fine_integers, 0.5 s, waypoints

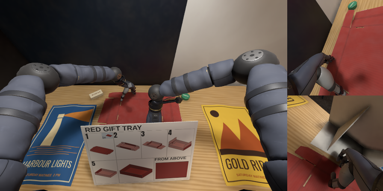R 415 -69 857, 28 -1 -96, -96 5 -28, 24, tips 16 20 106, 17 74 107, 6 43 74, -10 40 66, -21 39 60. L 639 104 846, -18 16 -97, -72 65 24, 96, tips 15 12 123, 21 -106 124, 4 -106 125, -13 -107 122, -28 -104 102. Base. Head 0 49. Camera 128 0 1437, 66 0 -75, 0 -100 0
41511,-6850,85676,-20152,21304,-2998,2377,1638,1987,10625,1651,7384,10741,616,4344,7440,-985,4019,6621,-2125,3925,5984,63914,10411,84591,12203,-27671,-3401,9600,1486,1217,12290,2107,-10568,12423,414,-10630,12531,-1255,-10684,12157,-2811,-10441,10219,0,0,0,-11,8521

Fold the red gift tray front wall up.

41186,-6776,80594,-20158,21300,-3001,2398,1630,1982,10621,1590,7410,10728,614,4345,7450,-989,4020,6626,-2100,3927,5993,63924,10410,84586,12202,-27672,-3401,9600,1507,1160,12297,2107,-10568,12423,426,-10597,12496,-1250,-10689,12155,-2811,-10441,10219,-14,0,1,-11,8550
